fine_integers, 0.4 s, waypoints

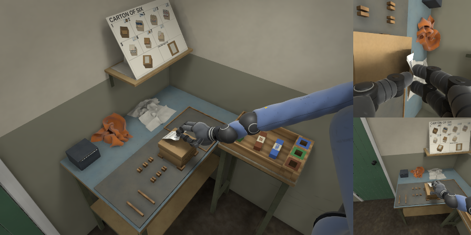R 761 -302 177, 81 23 -54, 52 14 84, 0, tips 0 -10 175, 15 9 177, -15 7 177. Base. Camera 147 193 988, 60 -45 -67, -60 -80 0
76118,-30158,17686,14201,18573,10278,0,0,-1008,17525,1517,903,17707,-1517,706,17743,0,0,0

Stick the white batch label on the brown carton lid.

75102,-30486,16462,15205,19824,8734,0,0,-257,17225,1517,149,17405,-1517,158,17543,-7,-6,-14
